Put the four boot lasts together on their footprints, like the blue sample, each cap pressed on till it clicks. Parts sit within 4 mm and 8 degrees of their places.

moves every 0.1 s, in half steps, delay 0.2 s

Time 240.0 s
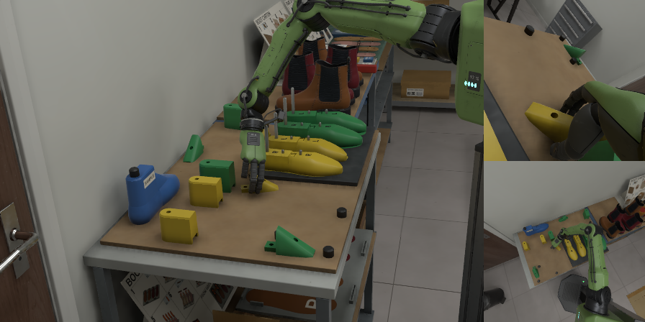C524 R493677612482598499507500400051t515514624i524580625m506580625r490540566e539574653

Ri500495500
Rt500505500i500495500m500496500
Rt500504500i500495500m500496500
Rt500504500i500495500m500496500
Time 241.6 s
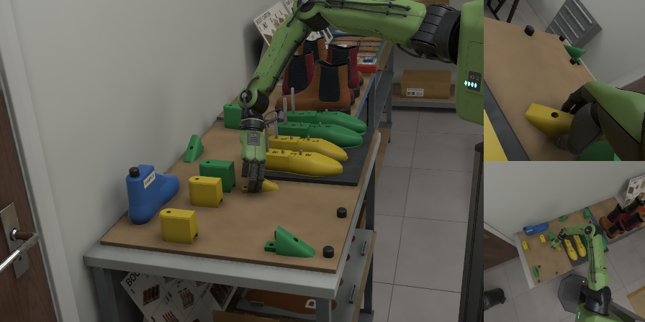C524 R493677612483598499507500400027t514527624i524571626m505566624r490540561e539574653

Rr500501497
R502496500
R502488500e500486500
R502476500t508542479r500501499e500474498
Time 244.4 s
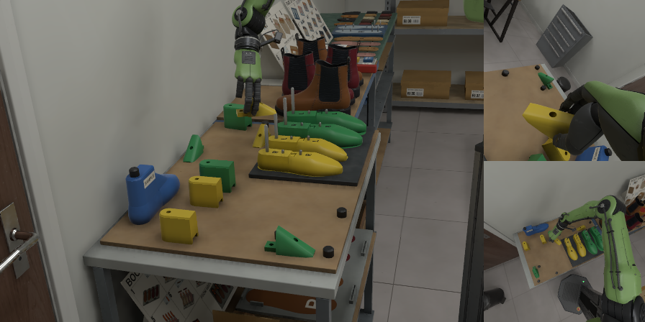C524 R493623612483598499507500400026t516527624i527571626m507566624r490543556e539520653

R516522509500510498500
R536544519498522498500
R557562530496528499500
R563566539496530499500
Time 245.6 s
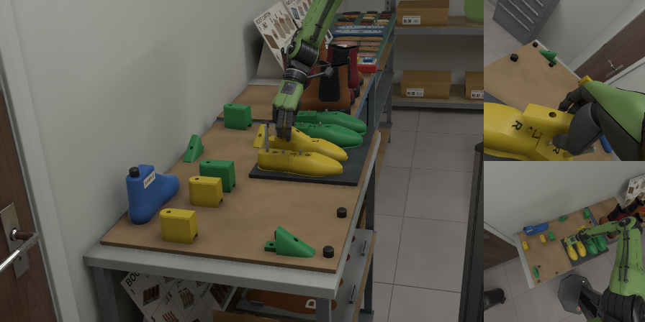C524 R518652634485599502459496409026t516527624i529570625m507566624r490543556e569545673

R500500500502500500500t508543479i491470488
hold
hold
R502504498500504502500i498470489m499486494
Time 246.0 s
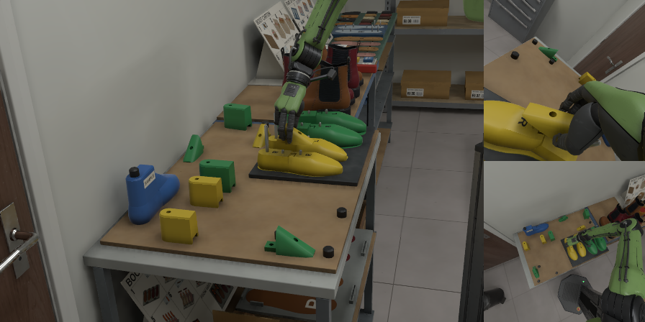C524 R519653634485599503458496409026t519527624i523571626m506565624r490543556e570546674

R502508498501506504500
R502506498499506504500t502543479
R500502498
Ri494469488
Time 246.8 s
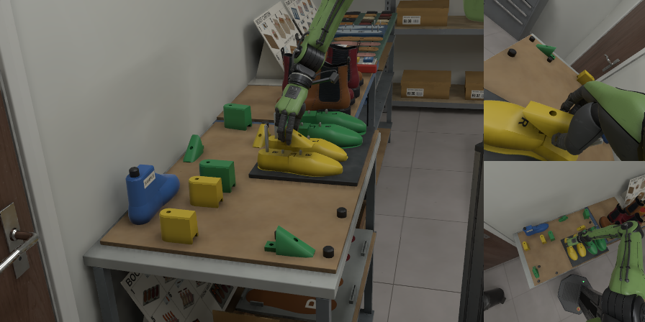C524 R519654634483599503455495411026t518527624i525571626m505565625r490543556e572548674

R500494500500488502500
R500496500t503542479i495470488
hold
hold
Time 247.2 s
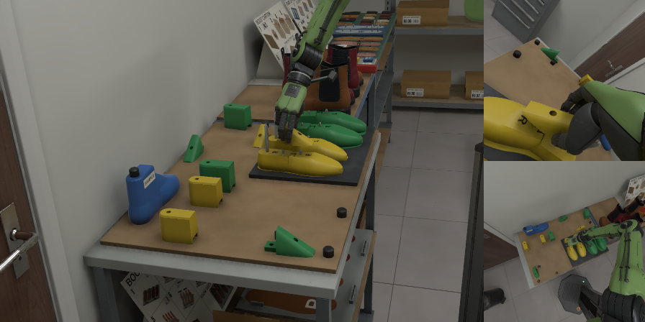C524 R519653634482598502462495408026t518527624i521572625m505565624r490543556e571547674

R500500500
R500510500t502542480i500470489e500510500
R500526500e500526500
R500538500e498538500
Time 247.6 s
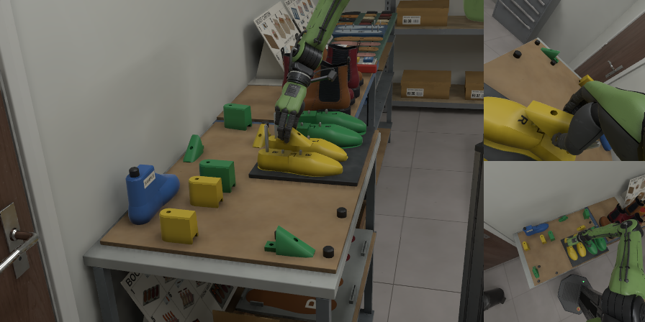C524 R519655634481598502462495408026t517527624i520572625m504565624r490543556e571547674

R500538498e498538500
R500526498t501541480e498526500
Re498512500
R498502500
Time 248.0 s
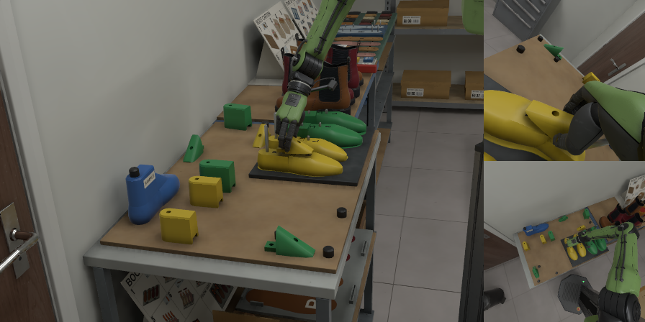C524 R519661634482598502462495408026t516527624i519572625m505565624r490543556e571555674

hold
R498500500
hold
R498500502500498500500t501541480i501470489m501485493
R501500504503492504500
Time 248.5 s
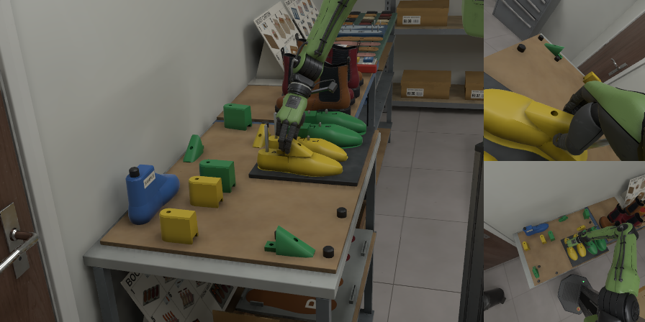C524 R519661634481598502462495408026t516527624i519572625m505565625r490543556e571555674

R503500507503486506500
R506500509501484506500
R506500509501486504500
R505500505
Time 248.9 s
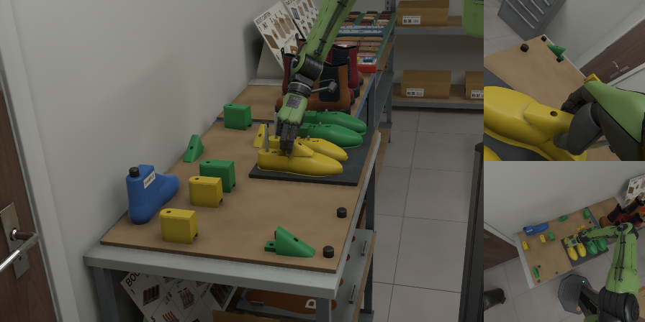C524 R519661635479598502468495406026t516527624i524571626m506566625r490543556e571555674

hold
hold
R504504499500504500500
R504506497500510498500
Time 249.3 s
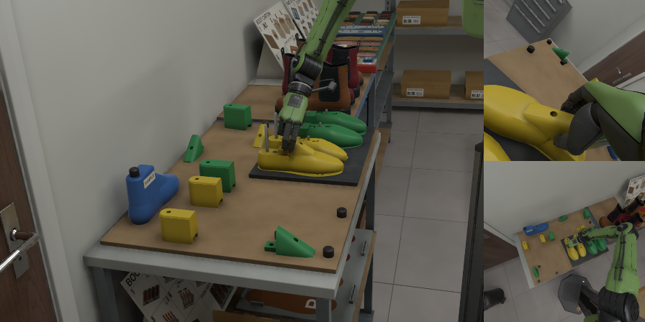C524 R519661636478597501472495404026t515527624i524571626m506566625r490543556e571555674

R504504499
hold
R502502500
hold
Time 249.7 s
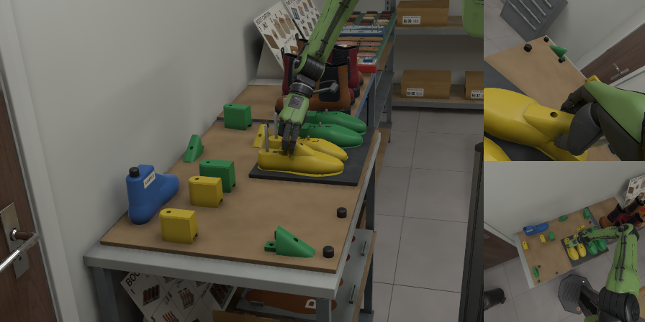C524 R520662636478598502467494406026t514527624i525571626m506566625r490543556e572556674

R502502500502500498500
R502502498502502498500
R499502496502504498500
R501500496502504498500
hold
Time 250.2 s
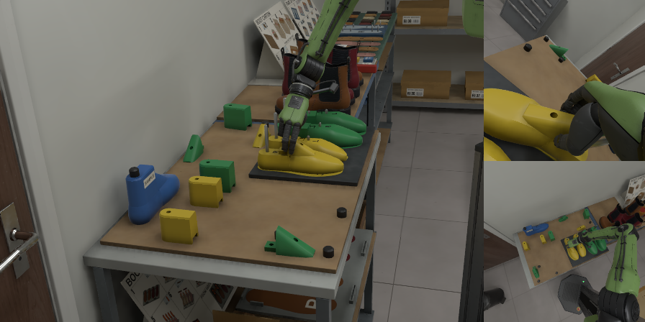C524 R520662635479598503465495406026t514526624i525570625m506566624r490543556e572556674

hold
hold
R502500498500500498500
R499502496500502498500t506542481
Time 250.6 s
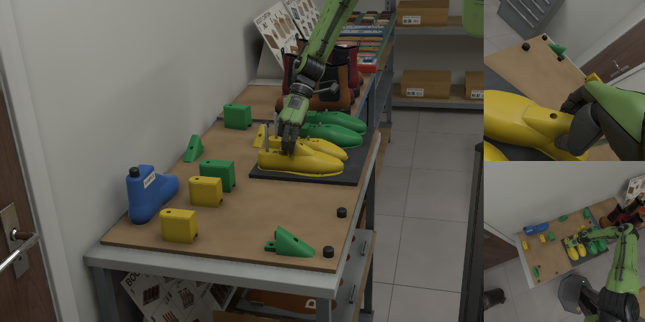C524 R520662635480598503464495407026t513526624i525570625m506566624r490543556e572555674

hold
hold
R502500498t506544479m499486494
hold
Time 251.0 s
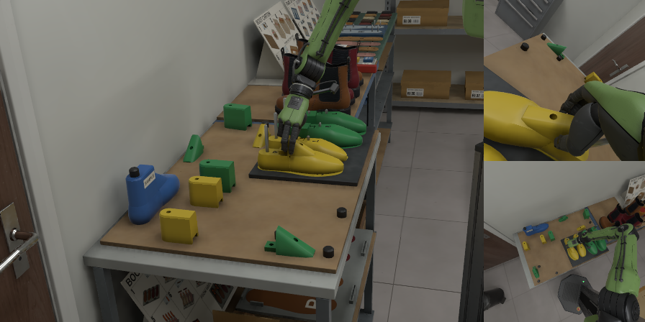C524 R520662635480598503463495407027t513525624i525569625m506565624r490543556e572556674

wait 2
R500500498500502498500
hold
Rt507544479
hold
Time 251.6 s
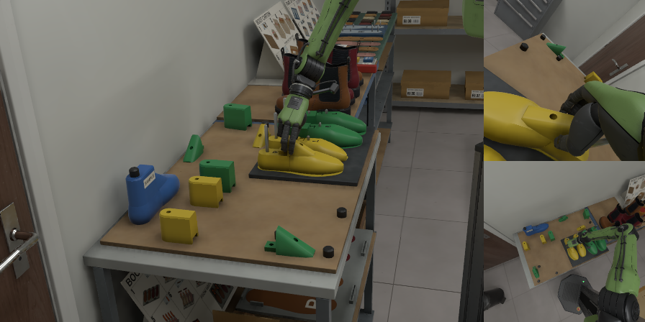C524 R520662635481598503462495408027t513525624i525569625m506565624r490543556e572556674

hold
Rt504524493i497486496m500493498
Rt499500500i500499500m500499500
Rt500499500i500501500m500502500
Rt500498500i501503500m500504500
R502500498t500498499i500504500m500505500
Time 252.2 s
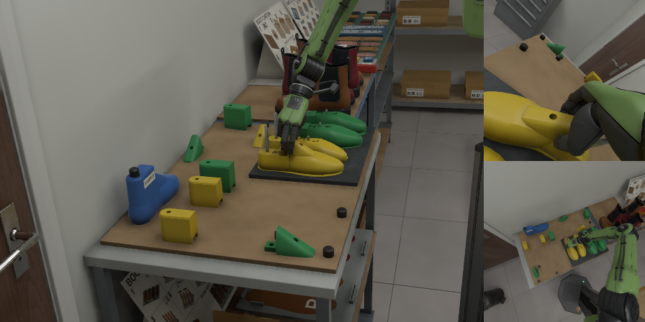C524 R520662635481598503462495408029t513523624i524570625m506565624r490543556e572556674

Rt500492500i500508500m500510501r500499502
Rt501488500i499509500m500514501r500498506
Rt502492500i499505500m500509501r500498508
Rt501498500r500498506
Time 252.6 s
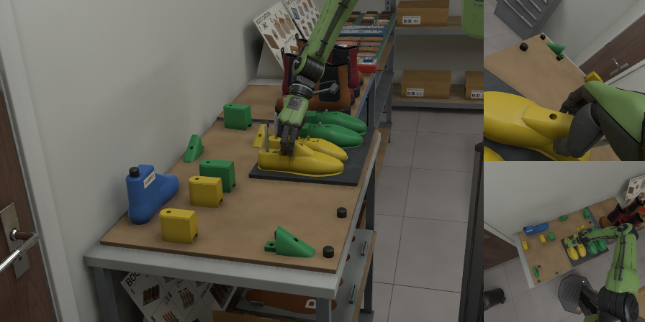C524 R520662634481598503462495408042t513518624i525577625m506573624r490542557e572556674

Rr500499504
hold
Rr500500502
hold
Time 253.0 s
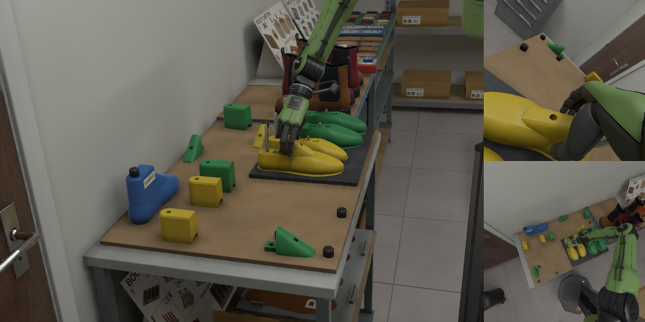C524 R520662634481598503462495408052t515513624i524580625m506580625r490540566e572556674

hold
R500494500e502496500
R500482500e502482500
R500466500e500468500
R502460500e502460500
R502464500e502466500
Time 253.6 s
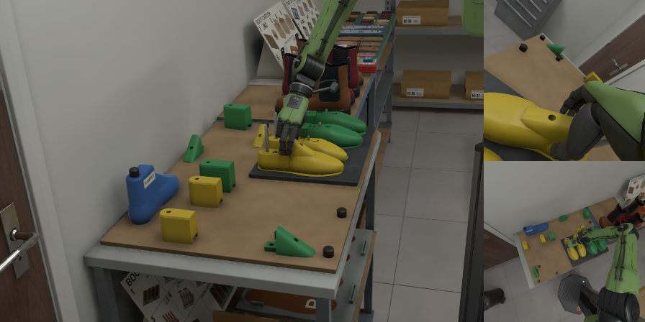C524 R520660635481598503462495408052t515513624i524580625m506580625r490540566e572552674

R502480500e502482500
hold
hold
R479482488500492500500t500499500i500502500m500502500
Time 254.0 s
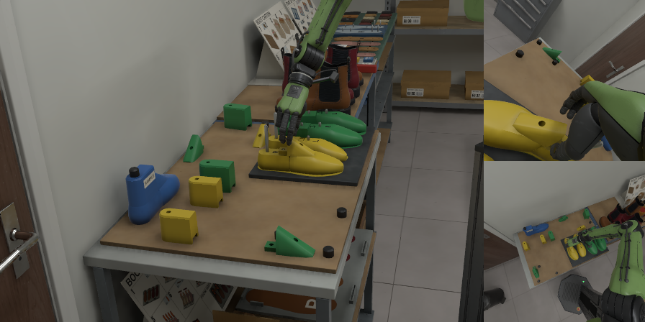C524 R520654634481598503462495408052t515513624i524580625m506580625r490540566e572547674

R457460476500482500500
R437444468500478500500
R424438468502482500500
R415438480504494499500
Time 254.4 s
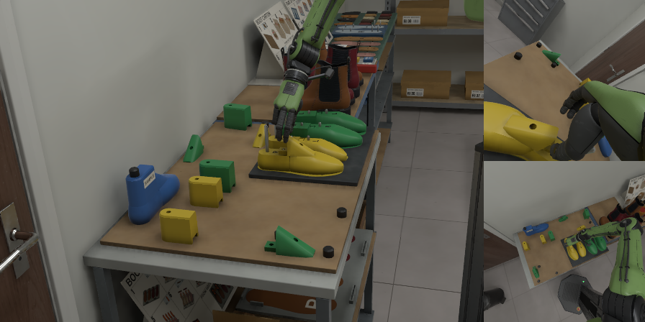C524 R514649631481598501470495405054t515513624i524582625m506582625r490540566e563541671

R409442495504506501500
R406448510505518505500
R408450520505526507500
R409448524505528507500
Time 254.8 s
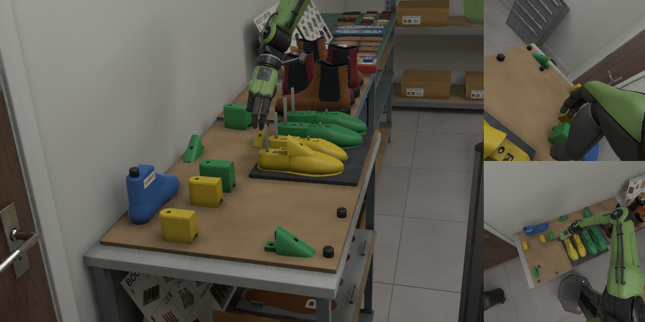C524 R496636628481598503472498404054t515513624i524582625m506582625r490540566e551532665

R414446521505526507500
R432454509505520505500
R455466501502512502500
R480482500
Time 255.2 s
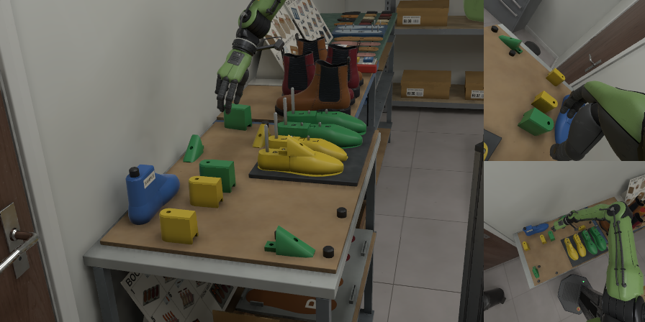C524 R477625633477597511454500411054t514513624i524582625m506582625r490540566e546526660

R494494501500502502500
hold
hold
B500500501
